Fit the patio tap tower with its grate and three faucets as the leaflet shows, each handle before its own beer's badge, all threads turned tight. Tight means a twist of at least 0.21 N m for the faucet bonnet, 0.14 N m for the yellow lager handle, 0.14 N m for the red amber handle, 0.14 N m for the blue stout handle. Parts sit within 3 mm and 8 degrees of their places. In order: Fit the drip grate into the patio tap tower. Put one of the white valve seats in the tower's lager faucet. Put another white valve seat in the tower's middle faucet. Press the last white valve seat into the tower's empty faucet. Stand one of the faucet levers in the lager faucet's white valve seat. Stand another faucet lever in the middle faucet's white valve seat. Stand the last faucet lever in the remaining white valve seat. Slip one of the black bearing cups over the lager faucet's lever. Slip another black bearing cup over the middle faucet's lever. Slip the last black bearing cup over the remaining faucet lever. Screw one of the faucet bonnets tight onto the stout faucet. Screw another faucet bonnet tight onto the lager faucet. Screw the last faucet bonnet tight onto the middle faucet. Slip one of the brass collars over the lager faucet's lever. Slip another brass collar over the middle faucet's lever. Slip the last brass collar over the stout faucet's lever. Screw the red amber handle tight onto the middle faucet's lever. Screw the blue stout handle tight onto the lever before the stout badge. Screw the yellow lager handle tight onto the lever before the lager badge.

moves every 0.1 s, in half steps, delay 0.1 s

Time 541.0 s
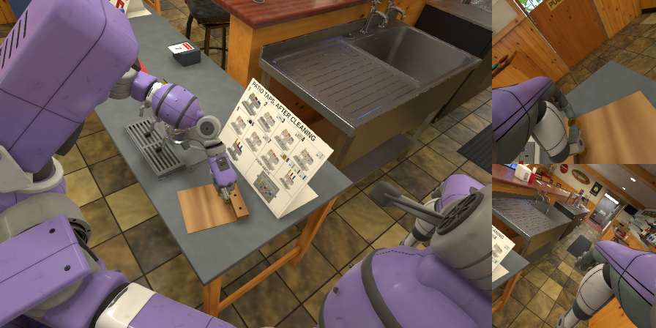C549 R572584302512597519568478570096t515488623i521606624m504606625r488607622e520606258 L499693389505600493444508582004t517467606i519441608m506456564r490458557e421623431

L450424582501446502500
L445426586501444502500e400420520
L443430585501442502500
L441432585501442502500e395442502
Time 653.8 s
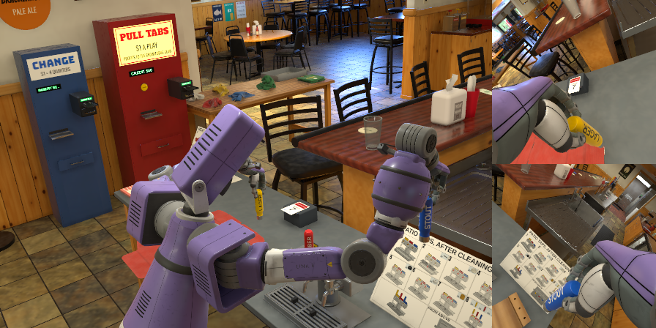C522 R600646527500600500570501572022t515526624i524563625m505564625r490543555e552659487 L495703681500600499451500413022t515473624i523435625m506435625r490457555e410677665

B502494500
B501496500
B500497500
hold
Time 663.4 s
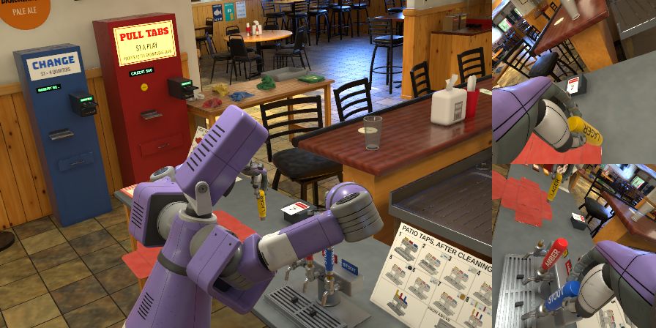C522 R548709590499600499501501600022t516526624i524563625m506563625r490543555e549634497 L497703679500600499451500413022t516473624i524436625m506436625r490457555e412677663

R504502501500576500500e513520513 Lt500478493
R504502501500582500500e520534523
R504500499500596500500e518528547
R504502499500608500500
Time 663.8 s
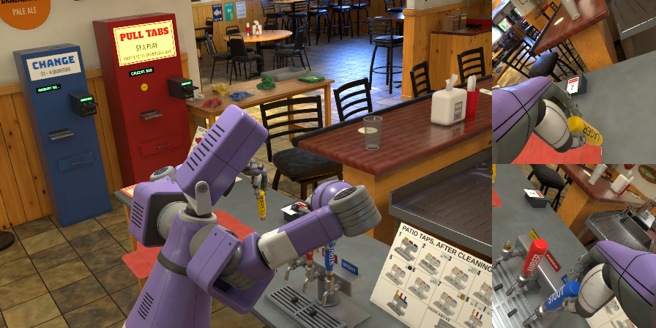C522 R548709590498600499556502583022t515526624i524563625m506563625r490543555e549635500 L497703679500600499451500413022t515473624i524436625m506436625r490457555e412677663

R504502499499616498500
R503502497499618498500e479476608
R503502497500620500500
R503500497498616501500e473494597
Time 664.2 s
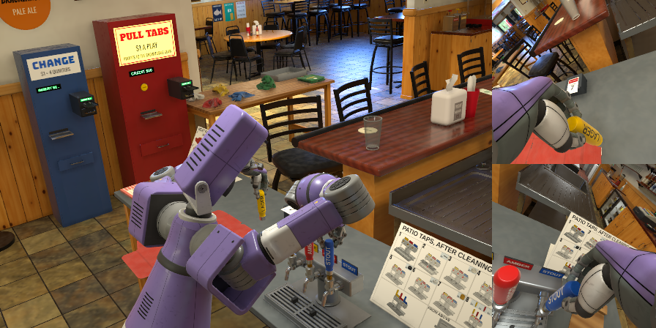C522 R548709589498600501598502519022t515526624i524563625m506563625r490543555e549633517 L497703679500600500451500413022t515473624i524436625m506436625r490457555e412677663

R501502496498616501500e469494590
R499502496498616501500
R499502496498618501500e480518568
R499502496498614501500
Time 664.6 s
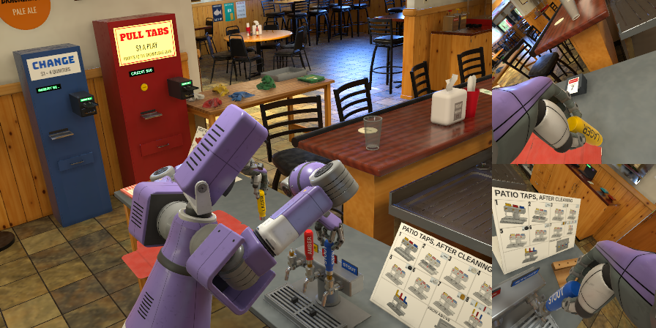C522 R548709589500600503581502441022t515525624i523562625m506562625r490543555e543633535 L497703679500600500451500413022t515473624i524436625m506436625r490457555e412677663

R497502497498598501500e483512544
R497502497499578503500e457472543 Lt502478493
R499500498501548502500e456462533
Ri498489496m500491496
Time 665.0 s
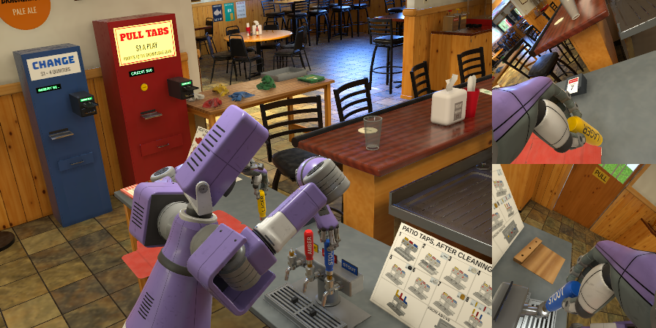C522 R548709589501600501526501403022t515525624i523562624m506562625r490543555e538633545 L497703679500600499451499413022t515473624i524436625m506436625r490457555e412677663

hold
hold
Rt503521494i499491497m500492497
Rt501508498i500497499m500497499
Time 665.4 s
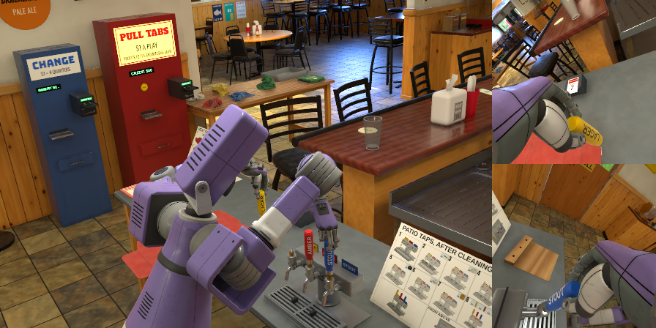C522 R548709589501600502517502402022t515525624i524562625m506563625r490543555e535631547 L497703679500600499451500413022t515473624i524436625m506436625r490457555e412677663

Rt500499500i500501500m500501500
Rt500499500m500501500
Rt500499500i500502500m500502500
R500502500t500499500i500503500m500503500
Rt500498500i500504500m500504500
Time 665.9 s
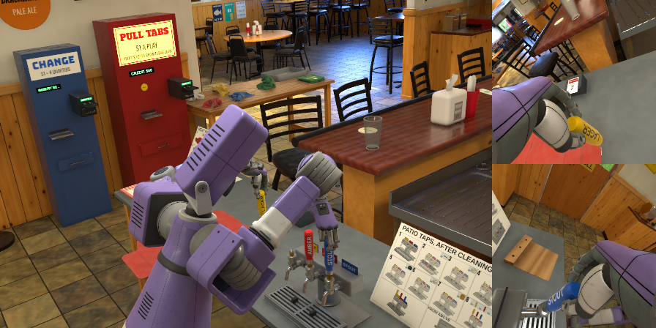C522 R548709589501600502517502402027t515522624i524564625m506564625r490543555e535631547 L497703679500600499451500413022t515473624i524436625m506436625r490457555e412677663

Rt500497500
R500500500500494500500t500498500
R500500500500456500500t500501500i500502500m500503500r500499503
R502500499500412500500t500502500r500497506e515490468
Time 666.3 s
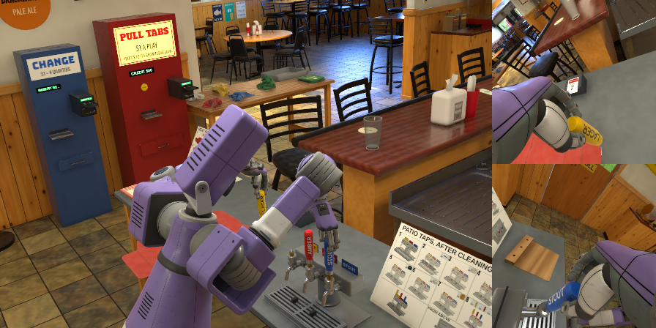C522 R548709589501600502521502402033t515520624i524568625m506568625r490543555e535631547 L497703679500600499451500413022t515473624i524436625m506436625r490457555e412677663

R502500499500384500500t500503500i500502501r500498508e532496443 Lt503478493i498510497
R503500501500376500500
R503500503500374500500r500500504
R501498504500378500500
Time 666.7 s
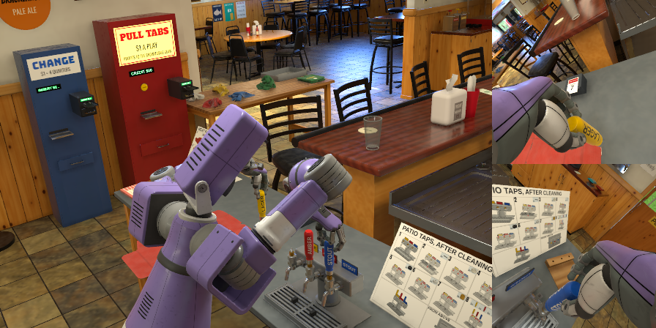C522 R548709589499600501586502448034t515522624i524570626m506570625r490541564e540629537 L497703679500600499451500413022t516473624i524436625m506436625r490457555e412677663

R501498502500378500500
R501500502502376499500e542524383
R501500502503378501500t500501500
R500502500501376502500
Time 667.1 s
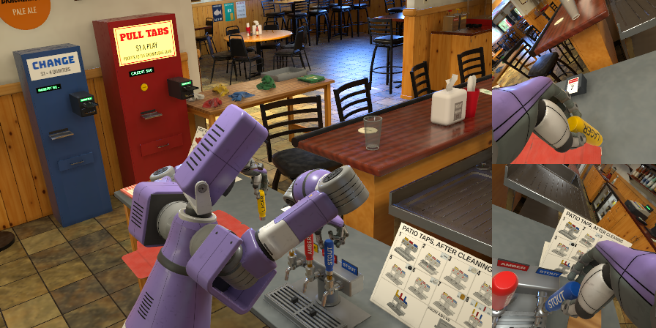C522 R548709590498600500595501531033t515522624i524570626m506570625r490540565e546630518 L497703679500600499451500413022t516473624i524436625m506436625r490457555e412677663

R501498502502386499500
R500500500502396499500e509532424
R501500502501406502500
R501500502501414502500
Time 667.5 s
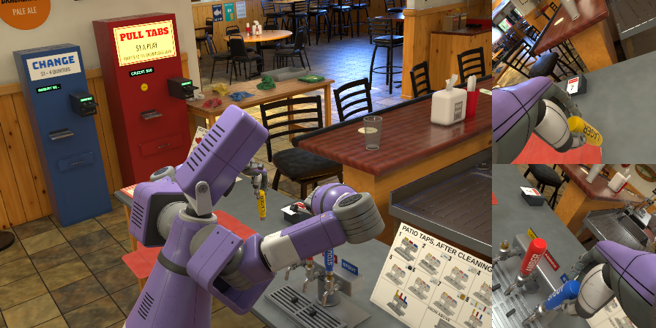C522 R548709590500600499545502589033t515523624i524570626m506570625r490540565e551638499 L497703679500600499451500413022t516473624i524436625m506436625r490457555e412677663

R501500504503420503500e518558477
R501500502501418502500i500501500r500500501e525586487 Le500498500
R500502500501412502500e528606503
R498502501501408502500e523598526
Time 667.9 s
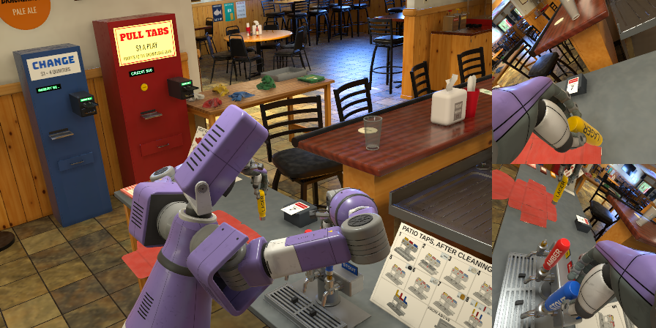C522 R548709590500600498487502599033t515522624i524571626m506570625r490540566e554649494 L497703679500600500451500413022t516473624i524436625m506436625r490457555e412677663

R497502499501398502500
R497500499500384500500
R497500499500378500500
R497502499498376501500
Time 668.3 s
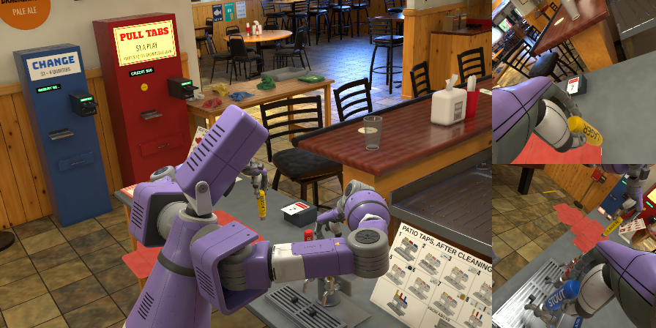C522 R547709590501600499424501565033t515523624i524571626m506570625r490540566e558664502 L497703679500600500451500413022t516473624i524436625m506436625r490457555e412677663

R497502499498374501500e488496618
R497500499499374498500 Lt501478493
R497498499499376498500e473476604
R499502498497374497500e466452595
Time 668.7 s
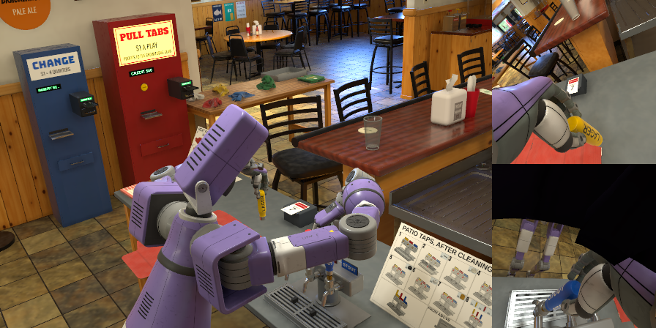C522 R547709589501600501401501483033t515523624i524571626m506570625r490540566e556665524 L497703679500600500451500413022t516473624i524436625m506436625r490457555e412677663

R502498499499374496500e461424580
R501498497499374496500e458416564
R503496497499386496500e466438543
R505498496499402496500
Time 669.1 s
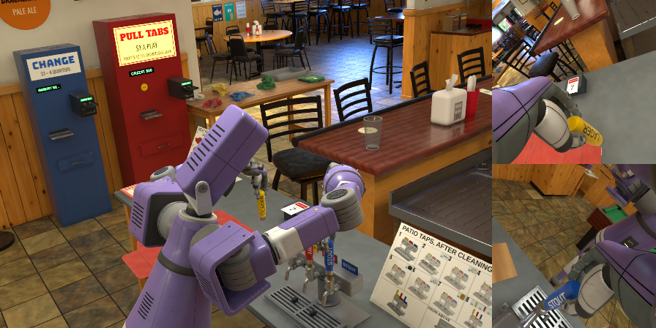C522 R547709589500600502440502420033t515523624i524571626m506570625r490540566e549654540 L497703679500600499451499413022t515473624i524436625m506436625r490457555e412677663

R503500497499434496500
R502500499499470498500
R502498499499492498500
hold
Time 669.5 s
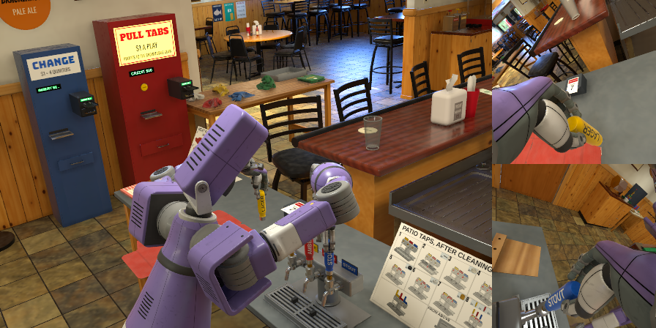C522 R547709589500600502486502401033t515522624i524571626m506570625r490540566e547650543 L497703679500600499451500413022t515473624i524436625m506436625r490457555e412677663

Rt500501500i500499500
Ri500494500m500496500
hold
Ri500494500m500496500
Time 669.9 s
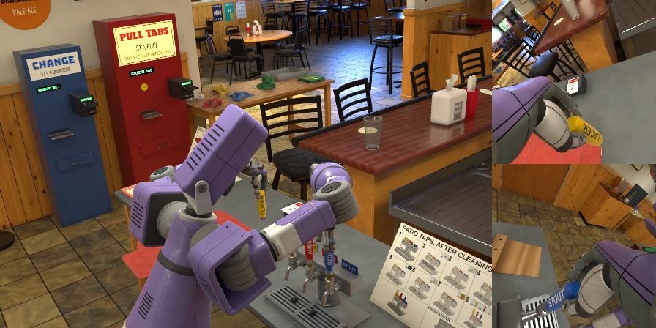C522 R548709589501600502486502401032t515522625i524569626m506570625r490540566e547650543 L497703679500600499451500413022t515473624i524436625m506436625r490457555e412677663

Ri500494500m500496500
Ri500494500m500496500
Ri500494500m500496501
Ri500499499m501496500
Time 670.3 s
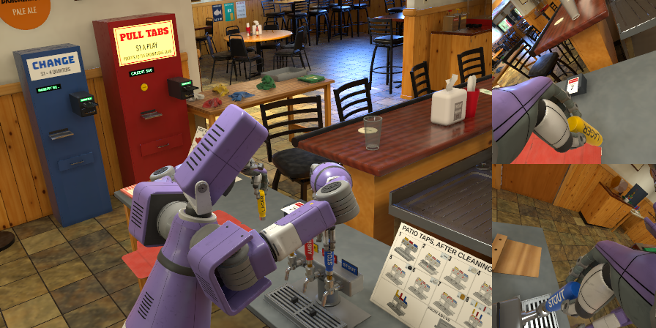C522 R548709588501600501486502401026t515522625i524562626m506563625r490540566e547650543 L497703679500600499451500413022t515473624i524436625m506436625r490457555e412677663

Rt500502500i500498499m501500500
R499500503500530500500t501513498i499492498m500496498r500500499e499498503
R499500503500578500500t502522494i498488496m499492496r500500497
R497500503500612500500t502520495m499491496e514512479
R499500503501622502500t503520495i497487496m499490496r500500497
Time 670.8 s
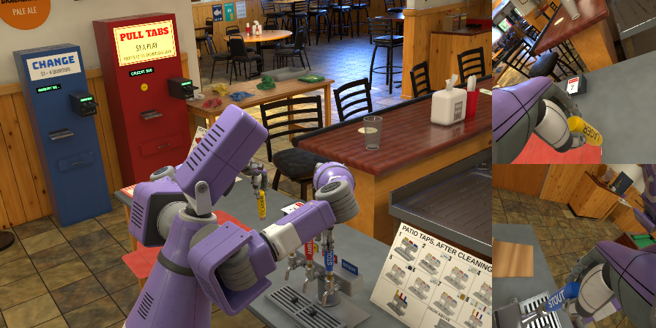C522 R547709589502600501463502407023t514524625i525561626m506563625r490540565e547650542 L497703679500600499451500413022t515473624i524436625m506436625r490457555e412677663

R499500503500626500500t503522494i497486496m500489496r500500497e525502441
R499500503500624500500t503524493i497484495m500487495
R499500504500622500500t504527491i497483494m500486494r500500497
R501500504503624501500
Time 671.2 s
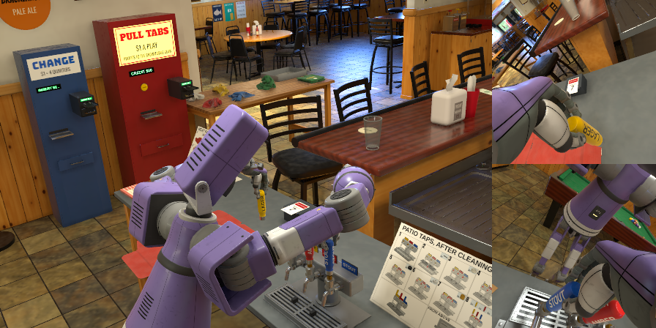C522 R547709589502600499405502468022t514525624i525560626m507562625r490540561e552651532 L497703679500600500451500413022t515473624i524436625m506436625r490457555e412677663

R503500503503624501500r500501497
R505500503502624499500e506480389
R505500503502624499500 Lt500478494
R504500501502622499500r500501498e482448413 Le498500501
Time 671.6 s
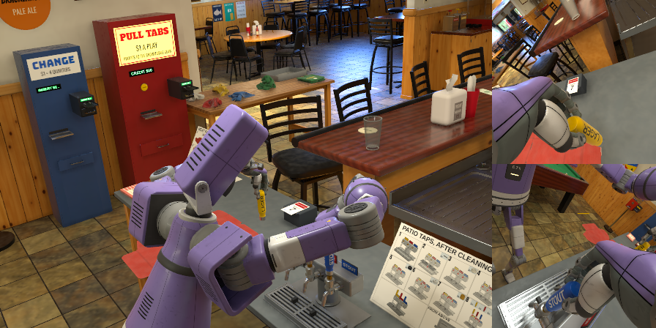C522 R547709590501600497415502552021t515525624i526560626m507562625r490541558e556650511 L497703679500600499451500413022t515473624i524436625m506436625r490457555e412677663

R504500501502612499500
R504500501501598497500e460410475
R503500501501592497500e439378514
R504500499502576499500e439390531
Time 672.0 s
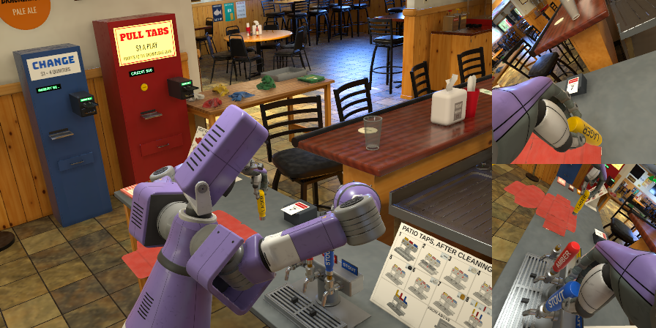C522 R547709590499600498478502597021t515525624i526560626m507562625r490542556e550637499 L497703679500600499451500413022t514473625i524436625m506436625r490457555e412677663

R503500497500562500500t505528491m498487494r500501500e458432524
R503500497500552500500t505527491e478468516
R503500497500550500500t504520495i496488496m499491496e490486509
R501500497500550500500i496487495e503504503 Lt502478493m500510496
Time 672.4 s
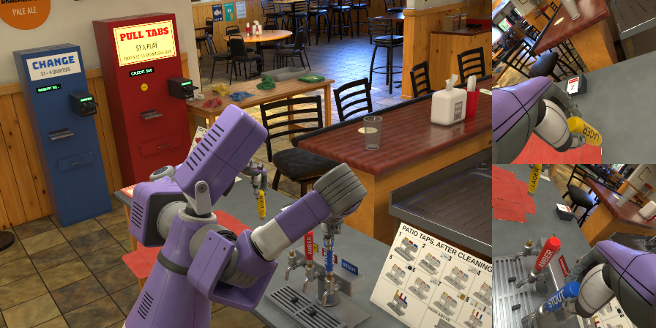C522 R548709590498600499524501597021t516524624i526560626m506562625r490543556e542621503 L497703679500600499451500413022t514473625i524436625m506436625r490457555e412677663

R501502497498564501500t503524493i496485494m499489495e522530503
R503502497498588501500t503526492i496483494m499488495e535552518
R503500497499610498500t504527491m499488494e542564543
R503500497499620498500e526546573
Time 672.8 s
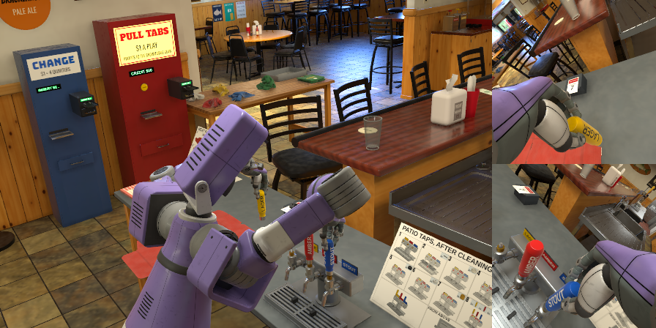C522 R548709590498600499565502576022t516524625i524561626m506561625r490543556e545626505 L497703679500600499451500413022t514473625i524436625m506436625r490457555e412677663

R503500495500624500500t502527491i497483493
R501500496498624501500m500489495
R499500496498624501500e472496606
R499500496498624501500
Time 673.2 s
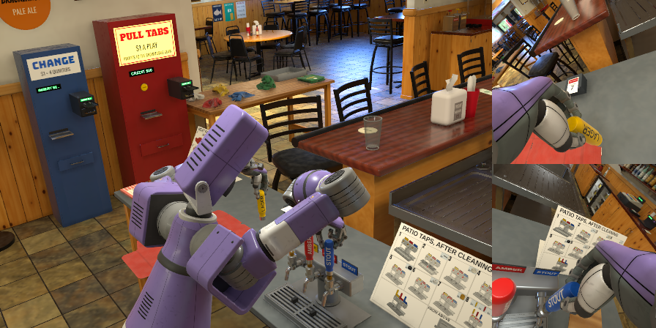C522 R549709589498600502600502501021t517524625i523560626m505560625r490543556e547632522 L497703679500600499451500413022t514473625i524436625m506436625r490457555e412677663

R497500497497626499500
R497500497498626501500e483524569
R497500497500612500500
R495502497500594500500e474496542
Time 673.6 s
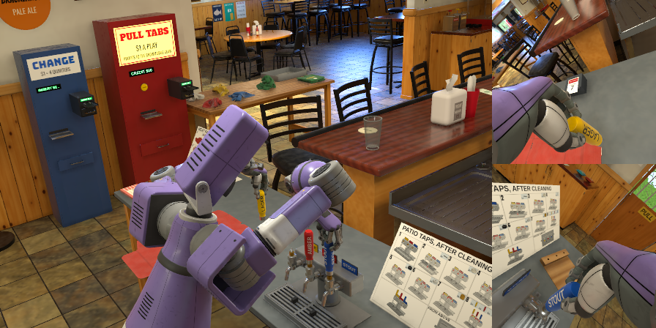C522 R548709589499600502564502423021t516524624i524560626m505561625r490543556e542634539 L497703679500600500451500413022t514473625i524436625m506436625r490457555e412677663

R496500499498572501500t502528491e452466545
R498500501500538500500 Lt503478493
R500500500500514500500
R500500500
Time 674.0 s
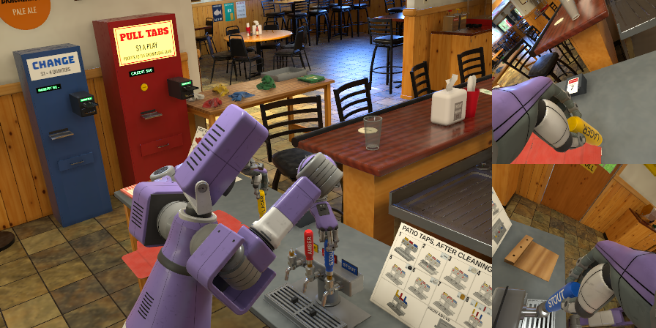C522 R548710589501600501518501402021t516524624i524560626m505561625r490543556e536631547 L497703679500600500451500413022t514473625i524436625m506436625r490457555e412676663

Rt501527491i498484494
Rt500520495i498487496m501493497
Rt500513497i499492498m501495498
Rt500503499i499498499m500498499
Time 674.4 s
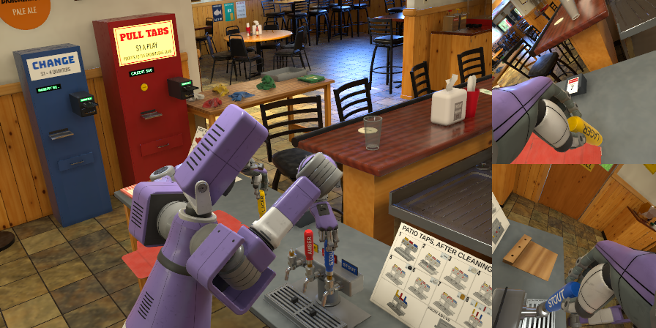C522 R548710589500600501517501401022t516524624i525560626m505561625r490543556e536631547 L497703679500600499451500413022t515473625i524436625m506436625r490457555e412676663

Rt500499500i499500500m499500500
Rt500499500i499501500m499501500
Rt500499500i499502500m499502500
Rt500498500i499502500m500502500
Rt500495500i500509499m500508500r500499502
Rt500497500i500510499m501507500r500498506
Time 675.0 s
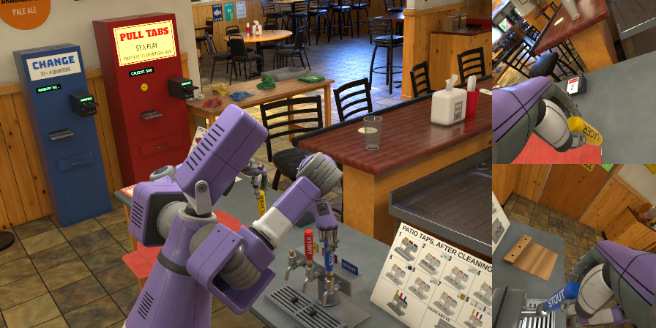C522 R548709589500600501517501401027t516521624i524564627m505564626r490543556e536631547 L497703679500600499451500413022t515473625i524436625m506436625r490457555e412676663

Rt500501500i500507499r500497507
Rt500504500i500501500r500498506
R500500500500486500500r500499504e493490498
R502500499500442500500r500500503e503486482
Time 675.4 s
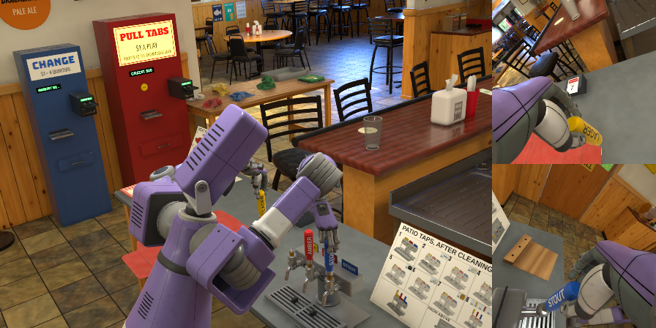C522 R548710589500600501517501401036t516520625i523572625m506571626r490540563e536631547 L497703679500600499451500413022t515473625i524436625m506436625r490457555e412676663

R502500499500400500500e522492457
R503496501502378499500t499501500e534496438
R503502501502376499500
R503498503502376499500
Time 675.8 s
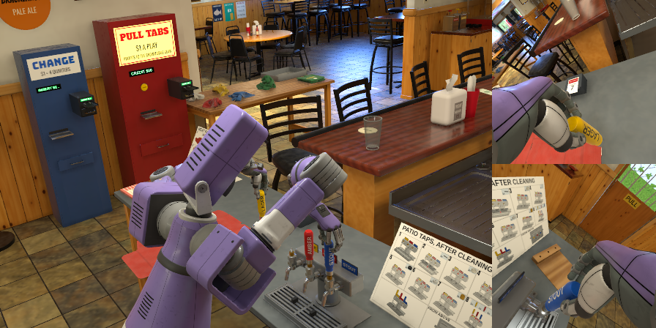C522 R548710589499600501569502427034t516522625i524571626m506571626r490540566e539630540 L497703679500600499451499413022t515473625i524436625m506436625r490457555e412677663

R501500502500378500500e524486412
R501500502500376500500e535508396
R501500502500374500500
R501500502501378502500t500502500
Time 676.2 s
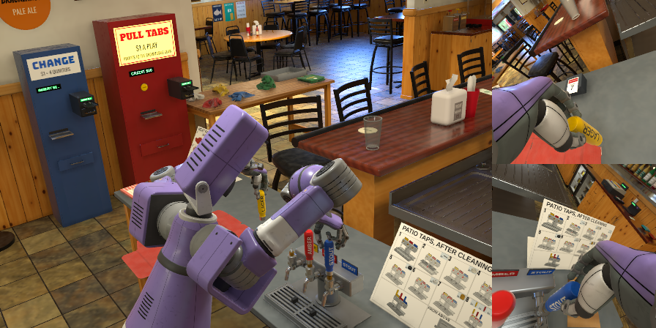C522 R548709589499600500600501506034t515522625i524571626m506571626r490540566e545629522 L497703679500600499451499413022t515473625i524436625m506436625r490457555e412677663

R500502500501382502500t500501500
R500502500503390501500e516538406
R501500502503398501500
R501498502503410501500
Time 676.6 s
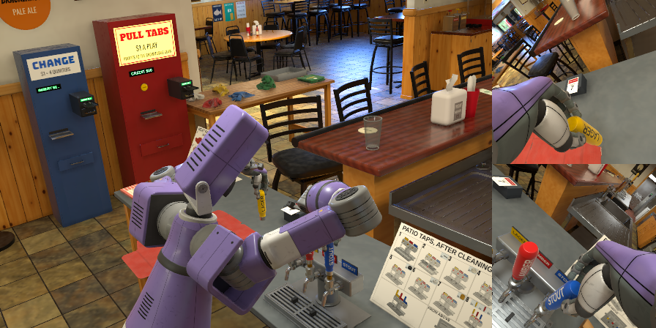C522 R548710590499600498562502579033t515523625i524571626m506571626r490540566e550636501 L497703679500600499451500413022t515473625i524436625m506436625r490457555e412677663

R501502502503416501500
R501502502501418502500e523568480
R501500502501418502500e527594493
R500502500501412502500e528608508
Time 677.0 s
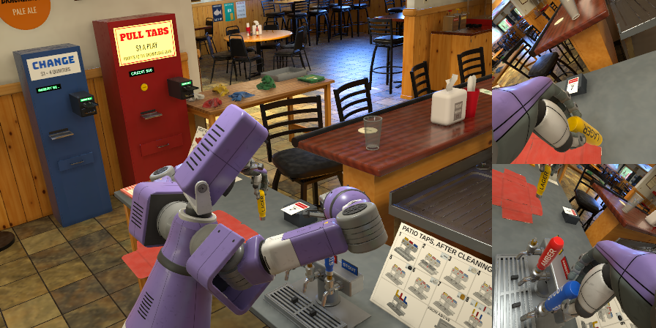C522 R548709590500600498505502600033t515522625i524571626m506571626r490540566e553644494 L497703679500600499451500413022t515473625i524436625m506436625r490457555e412677663

R500500500501404502500e522594535
R497502499499394503500
R496502499498384501500
R496500499500378500500
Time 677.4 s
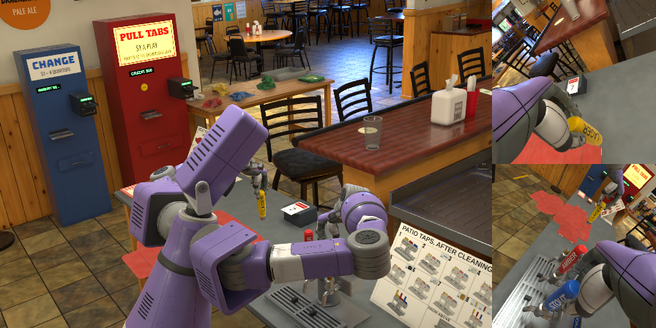C522 R548709590501600498442502582033t515523625i524571626m506571626r490540566e557663500 L497703679500600500451500413022t515473625i524436625m506436625r490457555e412677663

R497500499500376500500e496508611
R497502499498376501500e486490612
R499500498497376499500
R499500498497374499500e471474604
